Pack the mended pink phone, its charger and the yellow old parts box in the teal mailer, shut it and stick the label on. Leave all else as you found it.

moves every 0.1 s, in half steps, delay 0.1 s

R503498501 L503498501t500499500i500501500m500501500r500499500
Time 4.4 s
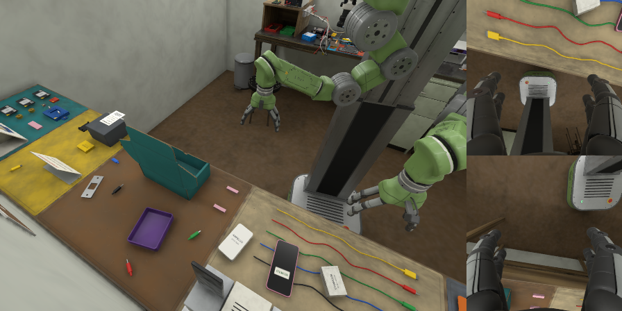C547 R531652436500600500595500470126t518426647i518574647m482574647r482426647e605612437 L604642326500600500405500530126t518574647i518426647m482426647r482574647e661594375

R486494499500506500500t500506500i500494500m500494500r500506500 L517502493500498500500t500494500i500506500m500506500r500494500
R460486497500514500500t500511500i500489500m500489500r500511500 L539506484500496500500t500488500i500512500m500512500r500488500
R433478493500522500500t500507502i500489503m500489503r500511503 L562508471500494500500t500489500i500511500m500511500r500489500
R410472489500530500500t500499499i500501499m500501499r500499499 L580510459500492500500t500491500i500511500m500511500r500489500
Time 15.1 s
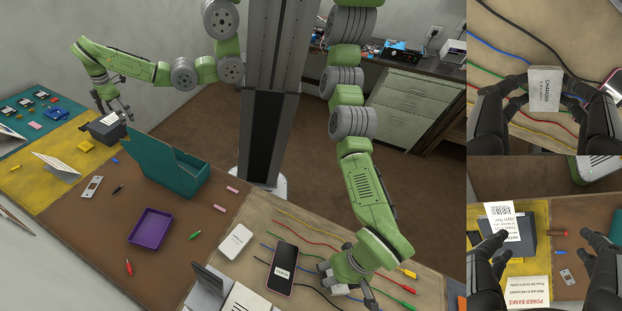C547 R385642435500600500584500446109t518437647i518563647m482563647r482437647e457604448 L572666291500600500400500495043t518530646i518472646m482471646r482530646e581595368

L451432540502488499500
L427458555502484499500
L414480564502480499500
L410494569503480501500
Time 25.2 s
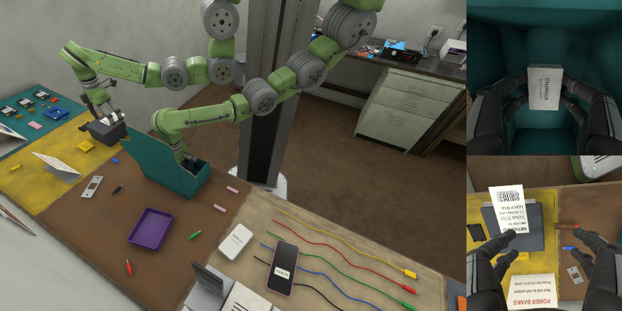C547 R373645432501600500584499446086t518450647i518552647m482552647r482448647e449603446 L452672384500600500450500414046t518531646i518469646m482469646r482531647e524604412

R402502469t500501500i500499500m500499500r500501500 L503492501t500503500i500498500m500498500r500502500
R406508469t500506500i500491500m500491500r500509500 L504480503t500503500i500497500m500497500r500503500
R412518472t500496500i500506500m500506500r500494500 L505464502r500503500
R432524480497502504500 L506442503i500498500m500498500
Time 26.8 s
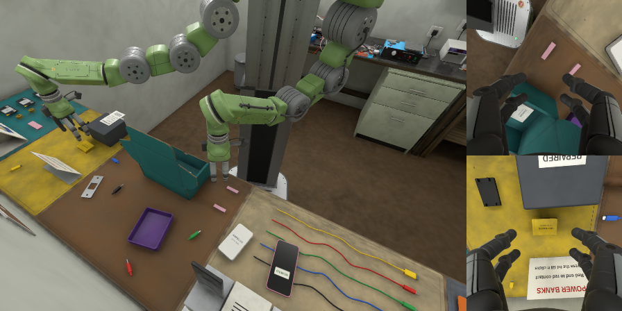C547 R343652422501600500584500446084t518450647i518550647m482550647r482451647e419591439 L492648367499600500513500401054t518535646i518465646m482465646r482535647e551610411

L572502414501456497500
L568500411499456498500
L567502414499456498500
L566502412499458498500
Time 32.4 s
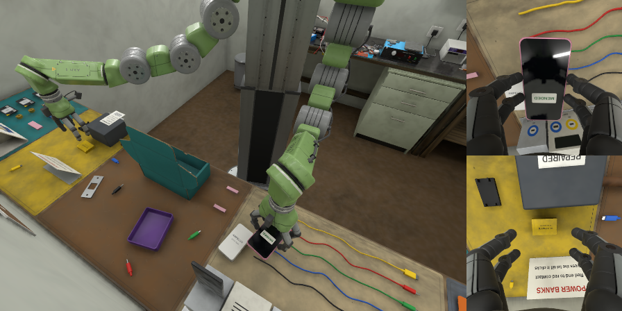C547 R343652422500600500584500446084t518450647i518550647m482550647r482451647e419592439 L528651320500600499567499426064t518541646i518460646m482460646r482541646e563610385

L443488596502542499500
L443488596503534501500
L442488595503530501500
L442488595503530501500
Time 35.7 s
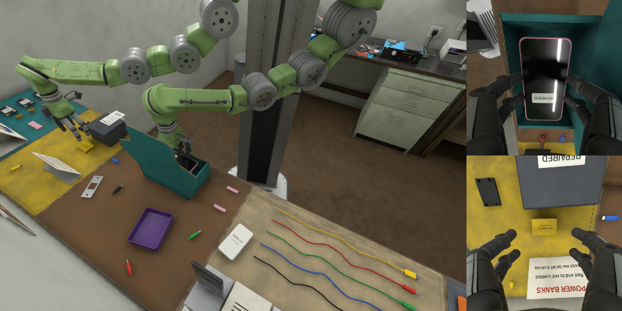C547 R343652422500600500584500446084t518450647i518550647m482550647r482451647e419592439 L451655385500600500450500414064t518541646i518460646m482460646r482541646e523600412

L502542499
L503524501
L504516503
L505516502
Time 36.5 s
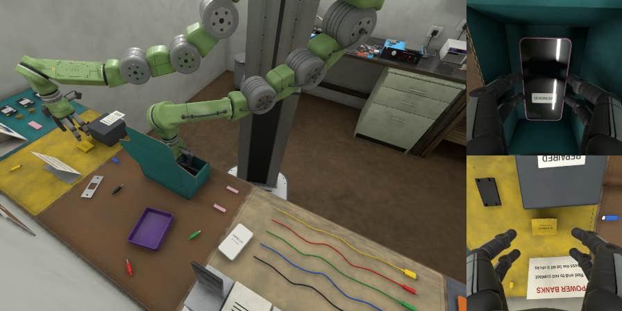C547 R343652422500600500584500446084t518450647i518550647m482550647r482451647e419592439 L450667385500600500450500414064t518541646i518460646m482460646r482541646e523602412

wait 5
L505500504t500494499i500509499m500509499r500491499
Lt500501500i500501500m500501500r500499500
L504498503i500499500m500499500r500501500
Lt500501500i500498500m500498500r500501500
L504494503t500502500i500498500m500498500r500501500
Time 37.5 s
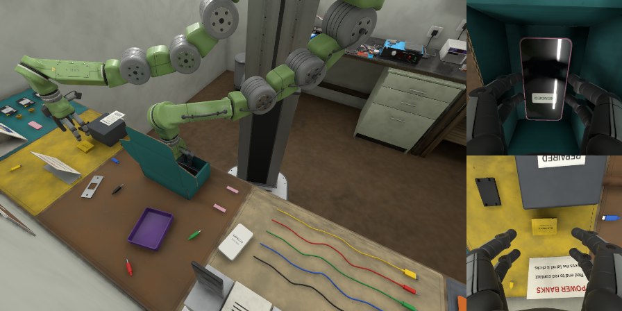C547 R343652422500600500584500446084t518450647i518550647m482550647r482451647e419592439 L450667385500600500450500414067t518542646i518459646m482459646r482543646e523603412

L504492503t500503500i500497500m500497500r500502500
L504480503t500503500i500496500m500496500r500503500
L503462501t500503500r500502500
L505438502i500496500m500497500
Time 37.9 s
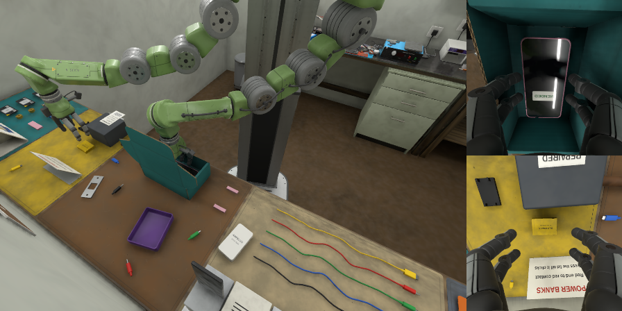C547 R343652422500600500584500446084t518450647i518550647m482550647r482451647e419592439 L450664385500600500450500414072t518545647i518457646m482456646r482545646e523603412

L510422502i500498500m500499500
L536432495499498498500
L566450483499496498500t500499500i500501500
L593476475502494499500
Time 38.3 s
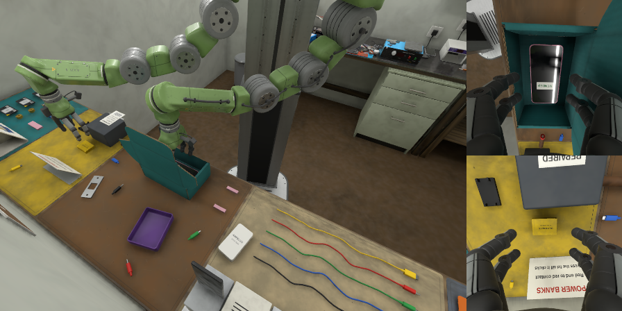C547 R343652422501600500584500446084t518450647i518550647m482550647r482451647e419592439 L455651384500600499451499413076t518546646i518454646m482455646r482545646e525601412

L606492468502492499500
L612502467501492497500
L611504466501492497500
L610504464501492497500
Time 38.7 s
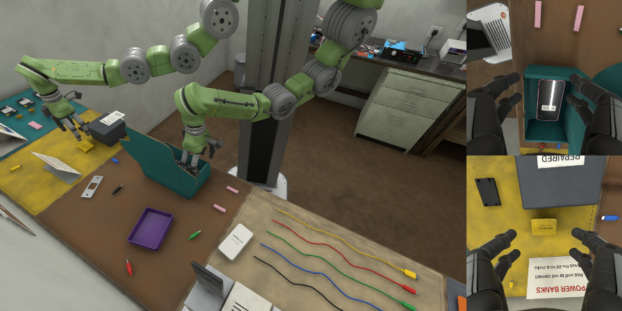C547 R343652422500600500584500446084t518450647i518550647m482550647r482451647e419592439 L476649377499600500455499411074t518545646i518455646m482455646r482545646e540608412

L607502463501492497500
L608500460501492497500
L608498456501490497500
L605498455501490497500
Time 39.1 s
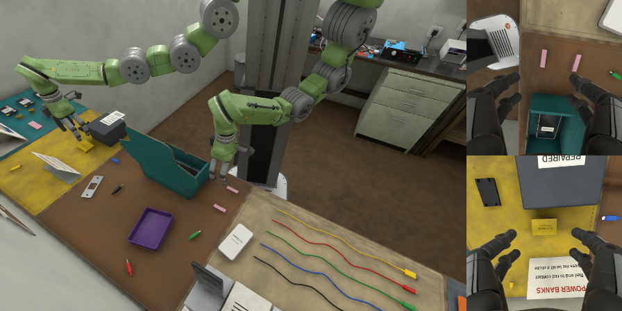C547 R343652422501600500584499446084t518450647i518550647m482550647r482451647e419592439 L498649369499600500461500408074t518545646i518455646m482455646r482545646e556612413

L606498452498490496500
L606498452498488496500
L604498453501488497500
L606498457501490497500
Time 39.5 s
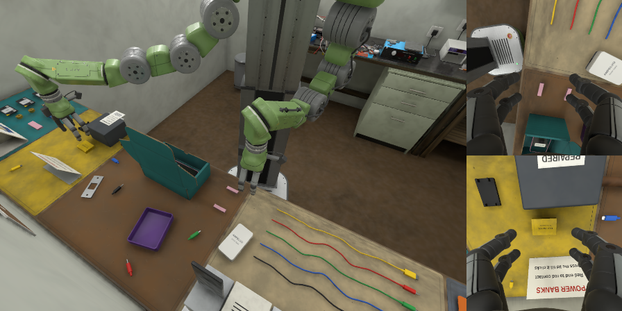C547 R343652422500600500584500446084t518450647i518550647m482550647r482451647e419591439 L520648359499600500468500405074t518545646i518455646m482455646r482545646e567612414

L607500458499492498500
L608502460499492498500
L609502462499492498500
L609504462499494498500
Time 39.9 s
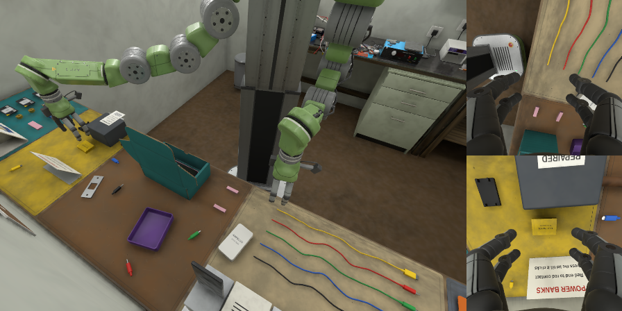C547 R343652422500600500584500446084t518450647i518550647m482550647r482451647e419591439 L542648350499600500474500403074t518545646i518455646m482455646r482545646e575611414

L608504465499494498500
L608504465499492498500
L603504468499492498500
L583504473
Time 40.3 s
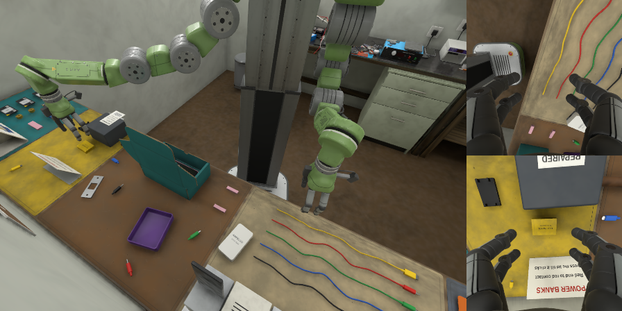C547 R343652422500600500584500446084t518450647i518550647m482550647r482451647e419591439 L561649343499600500479500402074t518545646i518455646m482455646r482545646e582611414

L560502481499496498500
L534500491
Le504470503
Le500472504
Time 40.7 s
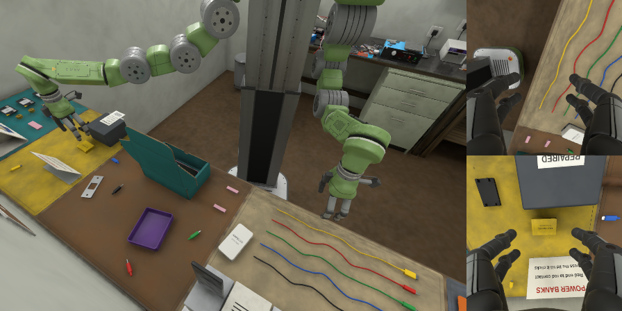C547 R343652422500600500584500446084t518450647i518550647m482550647r482451647e419591439 L575649339500600500482500402074t518545646i518455646m482455646r482545646e585611412

hold
hold
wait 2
L500500500
hold
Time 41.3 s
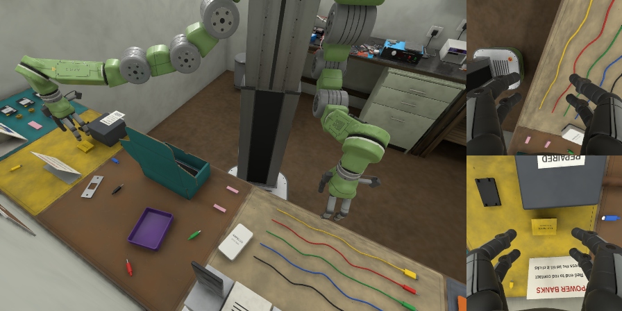C547 R343652422500600500584500446084t518450647i518550647m482550647r482451647e419591439 L575649339500600499482499402074t518545646i518455646m482455646r482545646e585611412

L501500502
Le500472504
hold
R503510501t500505500i500496500m500496500r500504500
R503536501
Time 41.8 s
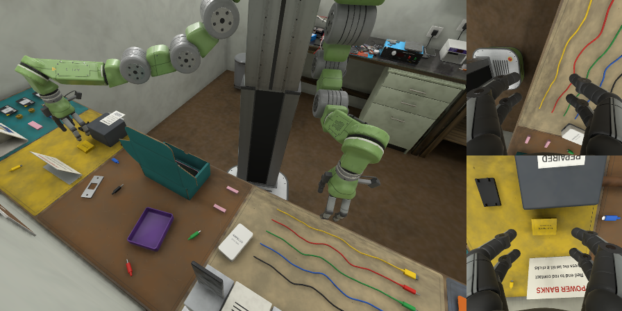C547 R343652422500600500584500446084t518450647i518550647m482550647r482451647e419591439 L574650339500600499482499402074t518545646i518455646m482455646r482545646e584611412

R504560500i500496500m500496500
R504574500t500505500i500491500m500491500r500509500
R503570501t500498500i500499500m500499500r500501500e499512498 Le500472504
R503548501t500503499i500492499m500492499r500508499
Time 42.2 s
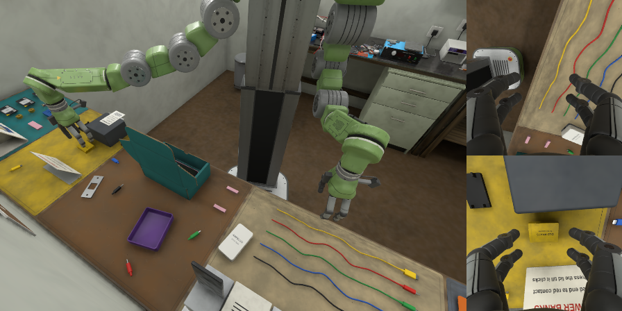C547 R344664422501600500584499446072t518456647i518544647m482544647r482456647e419594438 L574650339500600499482499402074t518545646i518455646m482455646r482545646e584611412

R504530503499502503500t500499500i500503500m500503500r500497500
R504522503t500499500i500503500m500503500
R504514503r500495500
hold
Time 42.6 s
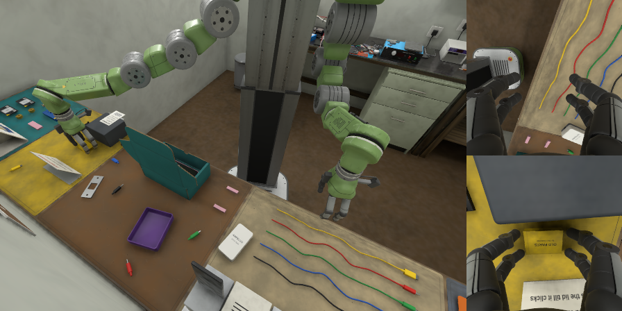C547 R344673422500600500584500445071t518456647i518543647m482543647r482457647e418595438 L574650339500600499482500402074t518545646i518455646m482455646r482545646e585608413

hold
hold
hold
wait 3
Rt500506500i500495500m500495500r500506500
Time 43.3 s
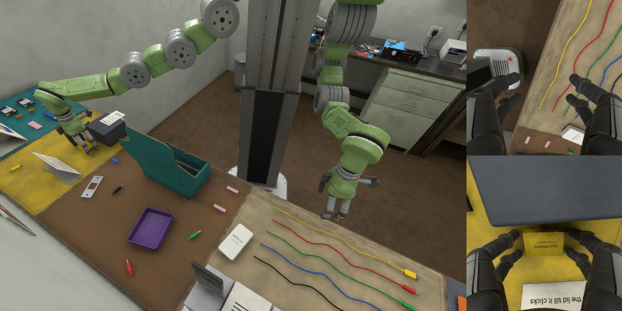C547 R344673422500600500584500445074t518455647i518545647m482545647r482455647e418595438 L574650339500600499482499402074t518545646i518455646m482455646r482545646e585608413

R502498504t500511500i500489500m500489500r500511500
Rt500503500i500495500m500495500r500505500
Rt500507499i500489499m500489499r500511499
Rt500510498i500485497m500485497r500514497
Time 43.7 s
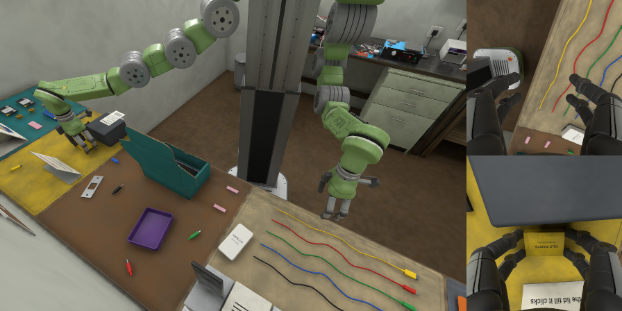C547 R343673422500600500584500445061t518461647i518538647m482538647r482462647e418595438 L574650339500600499482499402074t518545646i518455646m482455646r482545646e585608413

Rr500514498
R503488501i500487498m500487498
R503474501
R504452500
R505430502
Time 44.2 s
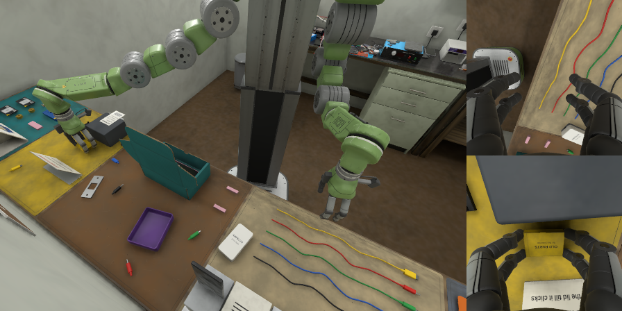C547 R343671422500600500584500445057t518463646i518536646m482536646r482463646e418595438 L574650339500600499482499402074t518545646i518455646m482455646r482545646e585608413

R511416492500492500500
R527412474500478500500
R545422453501464497500
R561440436501450497500
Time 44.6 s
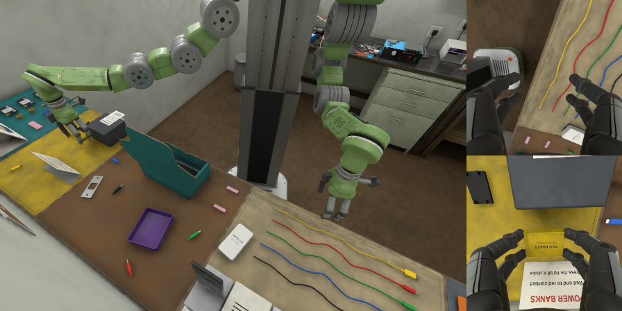C547 R346656420499600500587501451057t518463646i518536646m482536646r482463646e422596438 L574649339500600499482499402074t518545646i518455646m482455646r482545646e585608413

R570456426501442497500
R572462423499440498500
R572462423499440498500
R570462424500440500500
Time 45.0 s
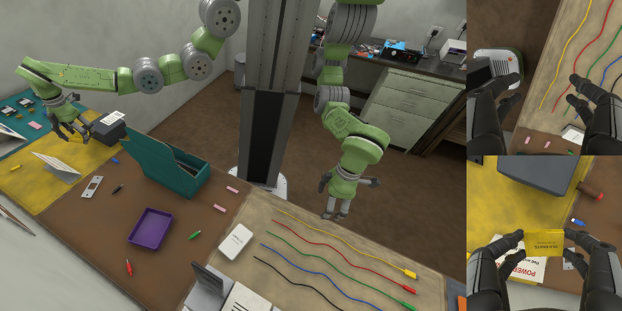C547 R359645405500600500599500488057t518463646i518536646m482536646r482463646e430597432 L574650339500600499482500402074t518545646i518455646m482455646r482545646e585608413

R572462423502440499500
R572462423501440497500
R572462423499440498500
R571462426499440498500
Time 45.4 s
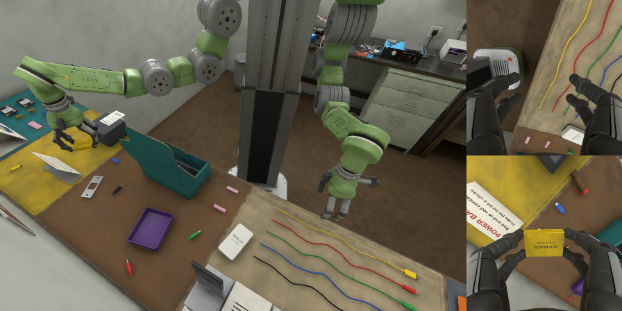C547 R373637389500600500595500531057t518463646i518536646m482536646r482463646e439595425 L574649339500600499482499402074t518545646i518455646m482455646r482545646e585608413

R571462426499440498500
R570460426500442500500
R571462426500442500500
R570462424499442498500
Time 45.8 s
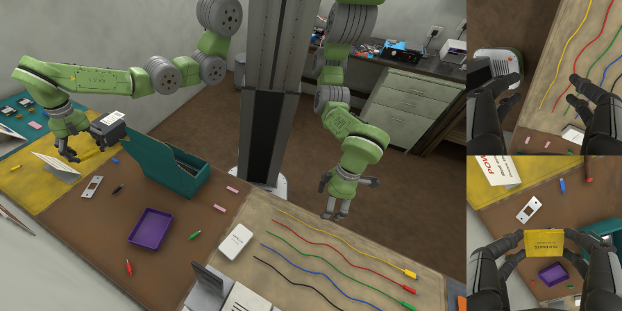C547 R388630372500600500573500569057t518463646i518536646m482536646r482463646e446589419 L574650339500600499482499402074t518545646i518455646m482455646r482545646e585608413

R570462424499442498500
R570460426500442500500
R562466437500450500500
R547472452499462498500
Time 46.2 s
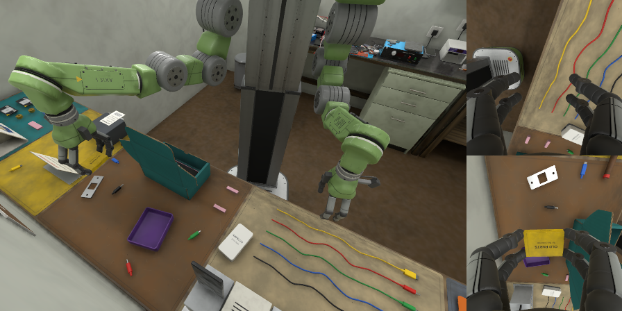C547 R403622356500600500537500593057t518463646i518536646m482536646r482463646e452582411 L574650339500600499482499402074t518545646i518455646m482455646r482545646e585608413

R530482471499476498500
hold
hold
R502498504
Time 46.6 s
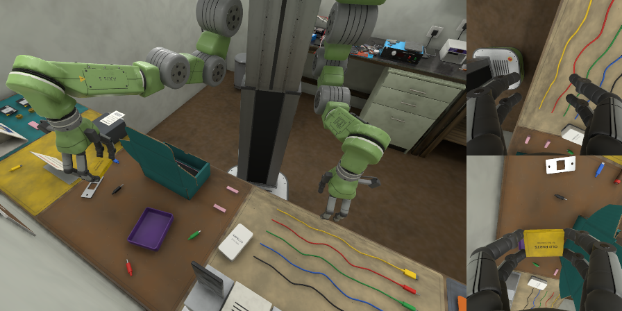C547 R409618349500600501518499598057t518463646i518536646m482536646r482463646e455578407 L574650339500600499482499402074t518545646i518455646m482455646r482545646e585608413

hold
B497498496
B489491483
R500498504 B477481466
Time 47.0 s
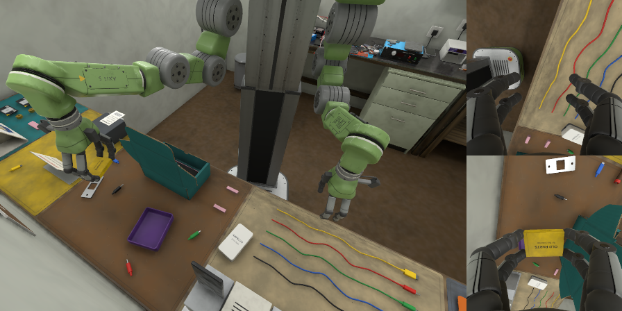C547 R409618349500600500519499598057t518463646i518536646m482536646r482463646e454578408 L574650339500600500481500402074t518545646i518455646m482455646r482545646e584608413

B466473450
B458467439
B454464433
B454464433
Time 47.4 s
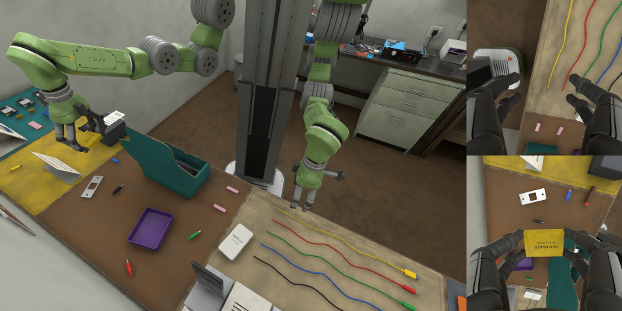C547 R392618375500600501530499596057t518463646i518536646m482536646r482463646e440578435 L555650347500600500471500404074t518545646i518455646m482455646r482545646e570607423

B458468439
B466474450
R511496487501498502500 B477482465
B490492483
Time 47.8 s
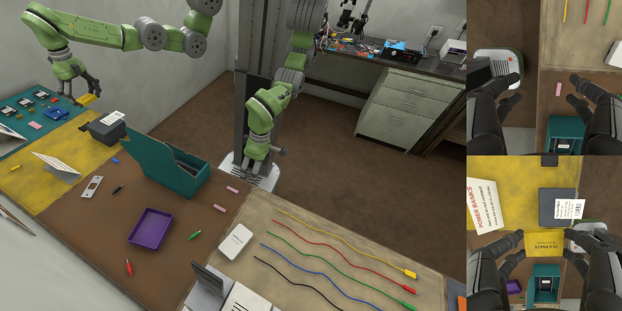C547 R365618434501600499548500587057t518463646i518536646m482536646r482463646e427578474 L519649373501600499452499412074t518545646i518455646m482455646r482545646e552608439

hold
hold
hold
hold
